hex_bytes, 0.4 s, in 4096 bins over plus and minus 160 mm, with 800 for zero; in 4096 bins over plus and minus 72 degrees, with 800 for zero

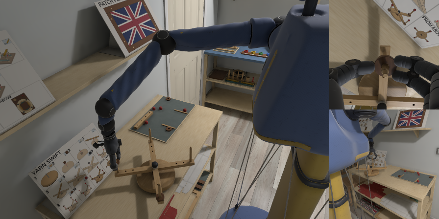R -295 949 876, 1 100 -1, -14 1 99, 32, tips 0 -28 158, 15 26 160, -15 26 160. Base. Camera 1112, -2 58 82, 100 4 0

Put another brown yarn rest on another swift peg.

8097FEAA1800800800E30800800800800800800800800800800800800
